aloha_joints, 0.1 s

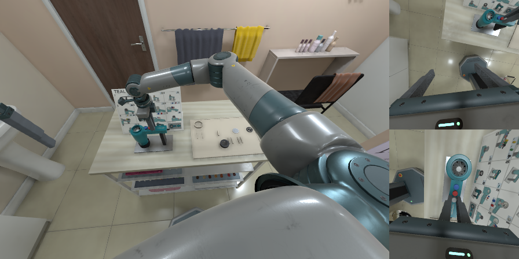R joints 87 13 -100 84 -92 79 1, 636 -2 1020, 0 0 -100, 94 -33 0, 15. L joints -26 130 33 123 121 -71 49, 463 330 1275, 0 0 -100, 0 -100 0, 128. Torso joints 863. Base. Head -24 52. Camera 125 -29 1581, 56 -25 -79, -40 -91 0
[-0.457, 2.277, 0.575, 2.154, 2.108, -1.243, 0.854, 1.00, 1.513, 0.229, -1.748, 1.465, -1.613, 1.372, 0.015, 0.11, 0.863, 0.000, 0.000, 0.000, -0.416, 0.905]

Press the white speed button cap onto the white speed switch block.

[-0.457, 2.276, 0.574, 2.154, 2.108, -1.243, 0.854, 1.00, 1.513, 0.230, -1.748, 1.463, -1.612, 1.373, 0.012, 0.23, 0.863, 0.000, 0.000, 0.000, -0.415, 0.905]
